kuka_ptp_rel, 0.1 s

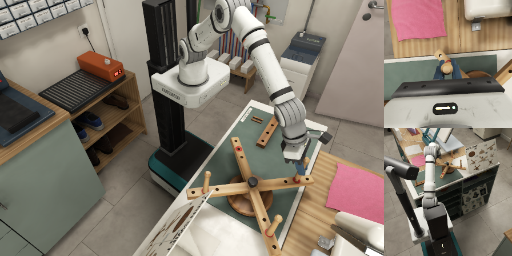R joints 23 42 81 22 37 -46, 731 -235 137, 42 6 -91, 14 -99 0, 15. Torso joints 548. Base. Camera 783 -826 820, -47 52 -71, 76 65 -2

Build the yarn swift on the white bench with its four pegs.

PTP_REL {A1 -0.06, A2 0.19, A3 -0.11, A4 0.00, A5 -0.09, A6 0.04}
GRIP(0.0)
